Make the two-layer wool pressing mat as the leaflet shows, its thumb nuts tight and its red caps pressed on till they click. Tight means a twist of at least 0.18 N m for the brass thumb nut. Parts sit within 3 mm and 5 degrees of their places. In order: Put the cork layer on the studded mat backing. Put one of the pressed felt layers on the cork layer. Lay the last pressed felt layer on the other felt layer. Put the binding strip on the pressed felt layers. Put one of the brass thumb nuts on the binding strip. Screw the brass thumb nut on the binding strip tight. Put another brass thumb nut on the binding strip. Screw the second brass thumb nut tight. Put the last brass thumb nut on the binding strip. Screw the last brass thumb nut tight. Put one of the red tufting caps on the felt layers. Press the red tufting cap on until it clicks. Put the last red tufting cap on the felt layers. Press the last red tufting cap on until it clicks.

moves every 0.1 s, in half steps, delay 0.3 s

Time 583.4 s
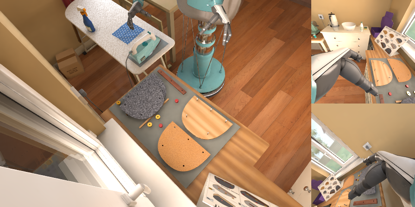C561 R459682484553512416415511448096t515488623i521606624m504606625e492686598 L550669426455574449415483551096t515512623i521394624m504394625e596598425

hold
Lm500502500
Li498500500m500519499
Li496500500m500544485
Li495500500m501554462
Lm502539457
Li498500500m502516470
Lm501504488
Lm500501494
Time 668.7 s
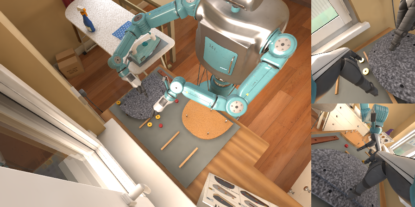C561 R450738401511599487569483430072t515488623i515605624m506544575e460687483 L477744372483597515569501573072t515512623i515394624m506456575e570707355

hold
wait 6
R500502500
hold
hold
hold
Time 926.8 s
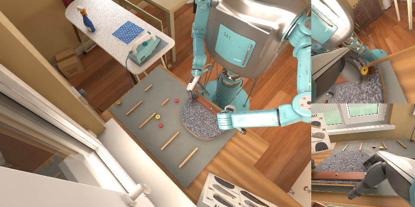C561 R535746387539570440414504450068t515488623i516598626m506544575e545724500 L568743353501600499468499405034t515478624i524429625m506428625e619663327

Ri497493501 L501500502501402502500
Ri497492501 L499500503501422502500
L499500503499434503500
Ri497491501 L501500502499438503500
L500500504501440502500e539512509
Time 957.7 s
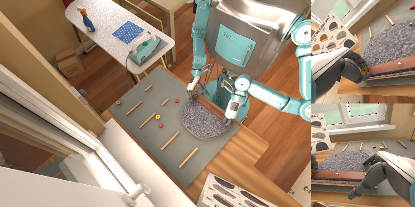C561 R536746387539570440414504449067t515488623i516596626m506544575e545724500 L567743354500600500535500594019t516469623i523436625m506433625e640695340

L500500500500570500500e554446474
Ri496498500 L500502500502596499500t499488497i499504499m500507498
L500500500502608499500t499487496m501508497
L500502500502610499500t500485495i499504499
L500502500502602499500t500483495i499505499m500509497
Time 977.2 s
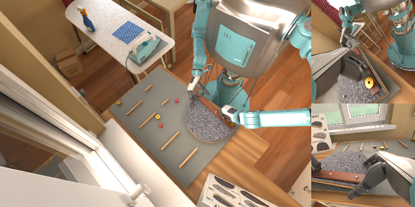C561 R536746386539569440414504449068t515488623i515598625m506544575e545724500 L567743355500600500560500420010t515466624i524441625m507441625e643664326

hold
Ri500498500
Ri499498500
hold
hold
hold
Ri499498500
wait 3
Ri500498501
Ri500497501
hold
hold
Ri499498500
Ri499499500
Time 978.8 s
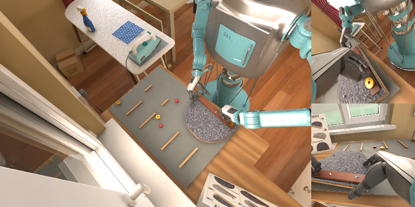C561 R536746386539569440414504449066t515488623i516595626m506544575e545724500 L567743355500600500560500420010t515466624i524441625m507441625e643664326

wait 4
Ri499500500
hold
hold
hold
Ri499501500
hold
Ri499501499
Ri499502499
Ri499502499
Ri499502499
hold
hold
Ri499500500
hold
Ri499499501
Ri499498501
hold
hold
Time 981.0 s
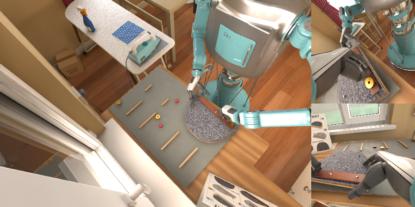C561 R536746386540569440414504449067t515488623i516597625m506544575e545724500 L567743355500600500560500420010t515466624i524441625m507441625e643664326

Ri499499500
Ri499500500
Ri499501499
hold
Ri499501499
hold
Ri499500500
hold
Ri499499501
Ri499498501
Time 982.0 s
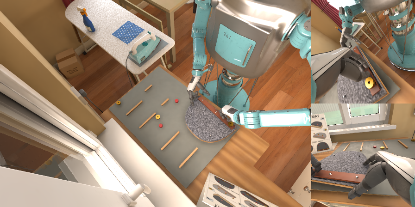C561 R536746386540569440414504449067t515488623i515597625m506544575e545724500 L567743355500600500560500420010t515466624i524441625m507441625e643664326

hold
hold
Ri499500500
hold
Ri500501499
Ri500502499
Ri499503499
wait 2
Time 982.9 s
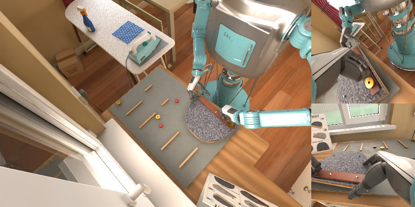C561 R536746386539569440414504449067t515488623i516596626m506544575e545724500 L567743355500600500560500420010t515466624i524441625m507441625e643664326

hold
hold
hold
Ri500499500
hold
hold
hold
hold
Ri499498500
hold
hold
Ri500497501
hold
Ri500496501
hold
hold
hold
hold
hold
hold
hold
hold
hold
Ri499499500
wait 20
Ri498499500
hold
hold
hold
hold
Ri499499500
hold
hold
Ri500499500
hold
hold
hold
hold
hold
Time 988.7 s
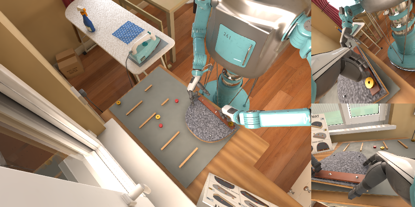C561 R536746386539569440414504449066t515488623i516595626m506544575e545724500 L567743354500600500560500420010t515466624i524441625m507441625e643664326

hold
Ri499498500
hold
hold
Ri499498501
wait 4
Ri499500500
Ri500501499
Ri500502499
hold
Ri499502500
hold
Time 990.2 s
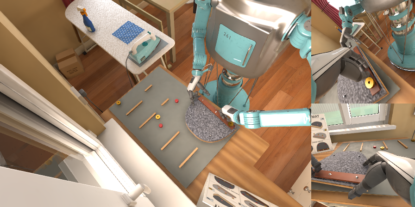C561 R536746386539569440414504449066t515488623i516595626m506544575e545724500 L567743355500600500560500420010t515466624i524441625m507441625e643664326

hold
hold
Ri499501499
hold
Ri499502499
hold
Ri499501500
Ri499500500
hold
Ri499499500
hold
Ri499499500
Ri499498500
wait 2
Ri499498501
Ri499497501
hold
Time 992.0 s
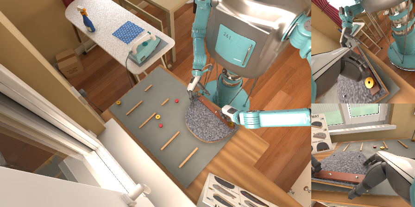C561 R536746386539569440414504449067t515488623i515597625m506544575e545724500 L567743354500600500560500420010t515466624i524441625m507441625e643664326

hold
hold
hold
Ri500498500
Ri500499500
hold
hold
Ri499499500
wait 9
Ri499498500
hold
hold
hold
hold
Ri500498501
Ri500497501
hold
hold
Ri499498500
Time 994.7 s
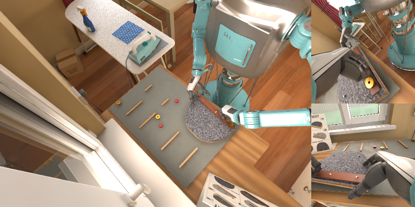C561 R536746386539569440414504449066t515488623i516595626m506544575e545724500 L567743355500600500560500420010t515466624i524441625m507441625e643664326

Ri499499500
hold
Ri499500500
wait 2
Ri499500500
Ri499501500
hold
Ri499501499
Ri499502499 L500498500
Ri499503499 L500490500
L501482497499496498500t500504500i500496500m500496500
L505482491499482498500t500505500i500494500m500494500
L511486482500470500500t500503500i500497500m500496500
L522492466500464500500t500507500i500493500m500493500
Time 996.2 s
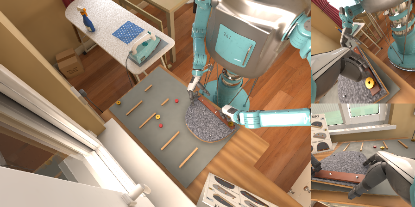C561 R536746386540569440414504449067t515488623i516596626m506544575e545724500 L567742355500600500560500420010t515466624i524441625m507441625e643663326

Ri499501500 L528498455500460500500t500511500i500490500m500490500
Ri499500500 L519500469500450500500
L508502490500440500500
L500500500500436500500
L498500501500436500500e527512512
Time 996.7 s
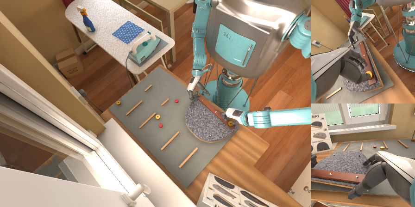C561 R536746386540569440414504449068t515488623i516598626m506544575e545724500 L571739348500600500579500438029t515475624i524431625m507431625e653660328

L498500501500434500500e527530516
L498500501498432501500e525540517
Ri499501499 L497500499498422501500
L497500497498410501500
Ri499500500 L497504497499418503500
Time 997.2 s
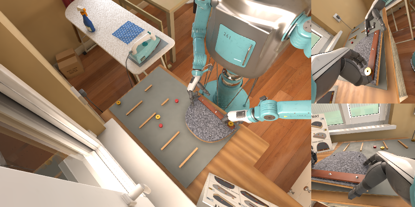C561 R536746386540569440414504449067t515488623i515597626m506544575e545724500 L572739347501600500599499490039t515480624i524426625m507426625e661662331

L497514497497442503500
Ri499499500 L499522498498468501500
L500522500
Ri500498500 L500516500
hold
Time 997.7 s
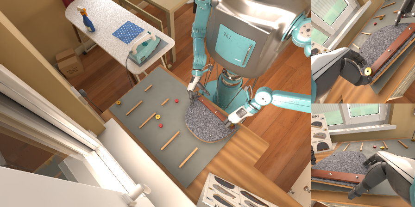C561 R536746386540569440414504449068t515488623i515598626m506544575e545724500 L572740346500600500584500554039t515480624i524426625m507426625e659673333

L500502500500500500500
Ri499497501
hold
Ri499496501
hold
L502500499
L502498499
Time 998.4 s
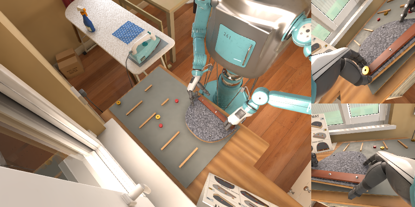C561 R536746386539569440414504449067t515488623i515596626m506544575e545724500 L572743346500600500581500558039t515480624i524426625m507426625e658675334

hold
Ri500498500 L500500500
hold
Ri500499500
Ri499499500
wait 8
Ri499498501
hold
Ri499498500
Ri499499500
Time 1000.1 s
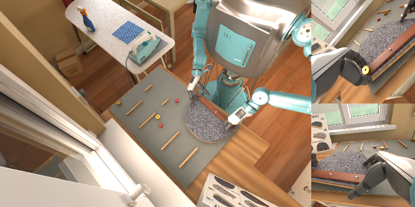C561 R536746386539569440414504449066t515488623i516595626m506544575e545724500 L572743346500600500581500558039t515480624i524426625m507426625e658675334

Ri499500500
Ri499501500
Ri499501499
Ri499502499
Ri499502499
Ri499502499
hold
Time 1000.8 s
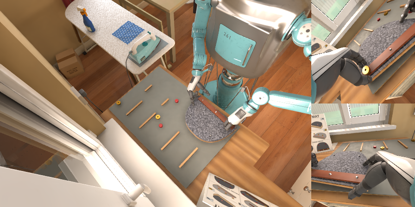C561 R536746386539569440414504449066t515488623i516595626m506544575e545724500 L572743346500600500581500558039t515480624i524426625m507426625e658675334

hold
Ri499501500
Ri499500500
hold
Ri499499500
hold
Ri499498501
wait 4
Ri499500500
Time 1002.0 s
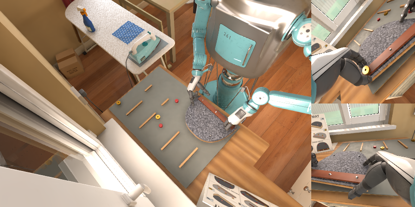C561 R536746386539569440414504449066t515488623i516595626m506544575e545724500 L572743346500600500581500558039t515480624i524426625m507426625e658675334

Ri500501499 Lt500497500i500502500m500502500
R500504500 L499498503t500495500i499502500m500502499
R500508500i499502499 L496498506t501487498i499506499m499507498
R500510500 Lt500497500i500503500m500504500
R500512500 L498500501t500495501i500507501m500508501
R500514500i498500500 Lt499505501i500509501m500509501
R500514500 Lt500497499i500501499m500501499
Lt501485496i499503498m500505497
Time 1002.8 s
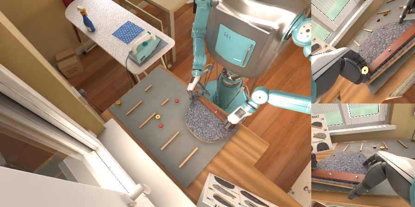C561 R536746386539569439414504449067t515488623i516596626m506544575e545724500 L572743347500600500581500558026t516472623i524431625m506432624e657676333

L500502500502502499500t503473490i498508496m499510494
Ri496499500 L499500498500514500500t502479493
L499498498500530500500t502479493i499510497m500512495
L499498498500538500500m500512496
Ri495499500 L498500501500536500500t501479493
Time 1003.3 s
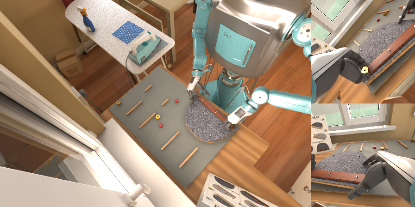C561 R536746386539569438414502449067t515488623i517596626m506544575e545724501 L572743347500600500582500558019t516469623i523436624m506435625e657676333

L498500501500522500500t500479493
Ri495499499
Ri495499499
Ri495500499
hold
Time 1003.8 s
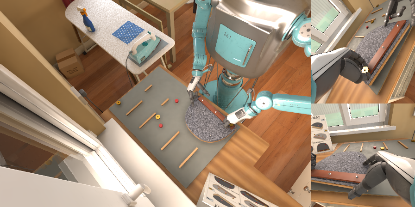C561 R536746386539569438414502449067t515488623i517597626m506544575e545724501 L572743347500600500594500534018t516469624i523436624m506436625e660671333

Ri495499500
hold
Ri495498500
hold
Ri495498499
Ri495499499
Ri494499499 L499500498
hold
Ri495498500
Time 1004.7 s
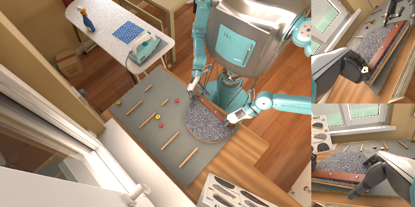C561 R536746386539569438414502449068t515488623i516598626m506544575e545724501 L572743347500600500594500534018t516469624i523437624m506436625e660671333

Ri495497500
hold
R501514502
Ri495496500
hold
Ri496496500
L500500500t499479492m500511496
Ri496496500
Ri496495501
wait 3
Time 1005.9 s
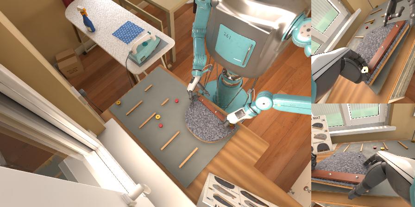C561 R536746386538569438414502449067t515488623i515597625m506544575e545724501 L572743347500600500594500534018t515469623i524436624m506435625e660671333

hold
Ri496497500
hold
Ri496498500
hold
Ri497499499
hold
Ri496500499
hold
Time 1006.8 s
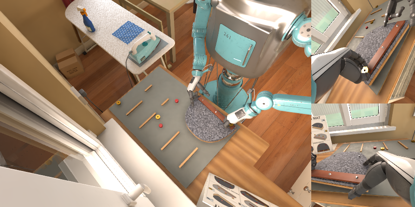C561 R536746386538569438414502449067t515488623i515597626m506544575e545724501 L572743347500600500594500534018t514469623i524436624m506435625e660671333

Ri496499500 L500500500500516500500
Ri496498500 L500500500502542499500t502480493
Ri496497500 L500500500502560499500
L500500500500564500500
Ri496497500 L500500500500564500500t502476491i498512496m500513494
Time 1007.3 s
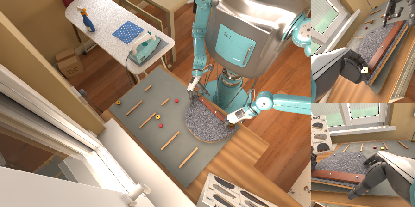C561 R536746386538569438414502449068t515488623i516598625m506544575e545724501 L572743347500600500595500530018t514469623i524437624m506435625e661671333

Ri496496500 L499500498500564500500t503473489i498513496m500515494
L497500499500548500500t502479493i498510497m500512495
hold
Ri496495501 L498500501502506499500t501475490i498511496m500512495
Lt501472488i499513495m500514494
